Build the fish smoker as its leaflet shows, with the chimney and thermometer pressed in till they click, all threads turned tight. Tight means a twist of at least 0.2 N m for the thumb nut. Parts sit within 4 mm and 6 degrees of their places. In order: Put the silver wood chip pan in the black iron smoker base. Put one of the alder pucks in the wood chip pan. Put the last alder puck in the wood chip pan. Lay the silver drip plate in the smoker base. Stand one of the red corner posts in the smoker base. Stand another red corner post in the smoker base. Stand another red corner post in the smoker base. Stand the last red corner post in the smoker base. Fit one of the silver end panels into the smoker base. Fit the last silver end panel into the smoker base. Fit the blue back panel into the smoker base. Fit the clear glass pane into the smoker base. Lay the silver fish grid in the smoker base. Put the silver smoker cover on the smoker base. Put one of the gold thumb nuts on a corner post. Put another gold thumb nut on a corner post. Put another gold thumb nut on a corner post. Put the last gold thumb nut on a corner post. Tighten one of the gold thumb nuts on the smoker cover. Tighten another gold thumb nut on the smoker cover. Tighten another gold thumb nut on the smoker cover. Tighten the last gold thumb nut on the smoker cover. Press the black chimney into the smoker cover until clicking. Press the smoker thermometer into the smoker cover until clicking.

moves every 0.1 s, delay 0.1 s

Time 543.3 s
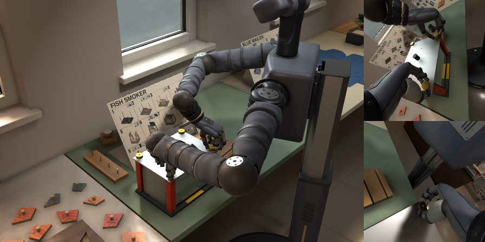C532 R526719559500600500597500475018t515531624i524564625m506564625r490540562l479539556e521669633 L488719519500600499477500403018t516470624i524437625m506437625r491460562l479460556e532655437

R500500501499554500500m500493497r500500497l501501498e509502527 L500499501500555500500t499487496r500500497l500500498e452491527
R500500501499553500500t500512496r500500497l500501498e516496543 L500500501500554500500
R501500501499552501500 L500499501500551500500i499506498r500499497l500499498
R501500500499548500500m500495498r500501498l500500498 L500500501499547500500
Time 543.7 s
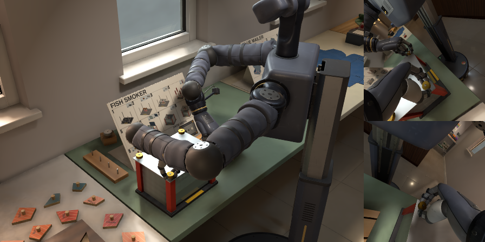C532 R526719559500600501550501413017t515532624i524564625m506563625r490540559l479540554e527669653 L488719519500600501414500449018t516471624i524438625m506438625r491460559l479460554e513652448

R500500500499542500500 L500500501499543500500
R500500500499540500500l500501498e508500513 L500500500499541500500t499486496m500504499r499499499l500499498
R500500500500540500500r499501499 L500500500499540500500
R500500500500540500500 L500500500499540500500e483494521
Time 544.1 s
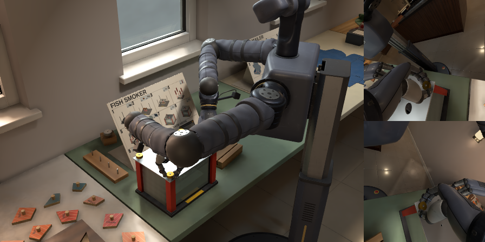C532 R526719559501600500488500401017t514531624i524563625m506563625r490541557l479541552e531665662 L488719520500600500401500510017t517470624i524437625m506439625r490459557l479459552e500650459

R500500499500541500500 L500500500500541500500t497487496i498508497r500499499
R500500499500546501500t503512497m500494498r500501499 L500500500500546501500
R499500499500550501500 L500500499500549501500t495488497r500498499e489495517
R498500499500547500500 L500500499499546500500
